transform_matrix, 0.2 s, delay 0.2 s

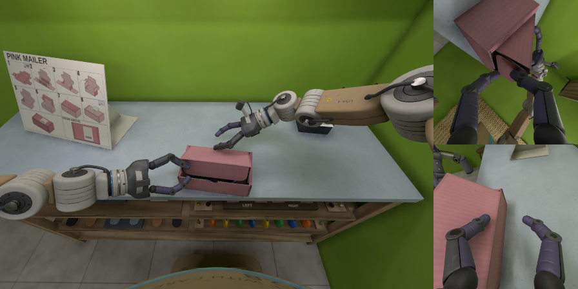R 485 -4 90, -7 84 -54, 97 -8 -24, 58, tips 0 -36 145, 0 39 147. L 345 87 115, 40 -83 -40, 70 -1 72, 17, tips 0 16 145, 0 -18 147. Base. Head 0 50. Camera 97 2 532, 64 0 -77, 0 -100 0
right matrix: 0.241 0.968 -0.070 0.485 0.544 -0.075 0.836 -0.004 0.804 -0.239 -0.545 0.090; gripper: 0.058; thumb: 0.000 -0.036 0.145; index: 0.000 0.039 0.147
left matrix: 0.596 0.699 0.396 0.345 0.559 -0.008 -0.829 0.087 -0.576 0.715 -0.395 0.115; gripper: 0.017; thumb: 0.000 0.016 0.145; index: 0.000 -0.018 0.147
base: 0.000 0.000 0.000
head: -0.001 0.873

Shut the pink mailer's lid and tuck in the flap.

right matrix: 0.219 0.973 -0.070 0.480 0.568 -0.069 0.820 -0.007 0.794 -0.219 -0.568 0.076; gripper: 0.065; thumb: 0.000 -0.043 0.147
left matrix: 0.569 0.700 0.432 0.348 0.585 0.025 -0.811 0.087 -0.578 0.714 -0.395 0.109; gripper: 0.025; thumb: 0.000 0.026 0.148; index: 0.000 -0.017 0.147
